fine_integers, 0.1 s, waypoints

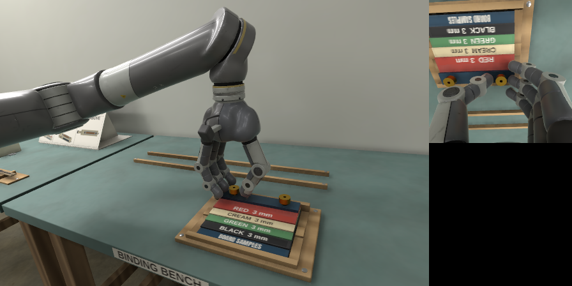R 509 -335 57, 0 0 -100, 17 99 0, 27, tips 0 -26 176, 30 22 177, 0 25 178, -30 23 177. Base. Camera 75 -487 302, 87 38 -31, 37 -92 -8
50853,-33451,5691,-2714,-31264,-29,2743,0,-2615,17565,3034,2238,17717,0,2458,17799,-3034,2284,17743,0,0,0

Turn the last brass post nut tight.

50868,-33321,5891,3807,-31147,-21,2826,0,-2571,17558,3034,2367,17763,0,2488,17845,-3034,2301,17755,-83,1,-11
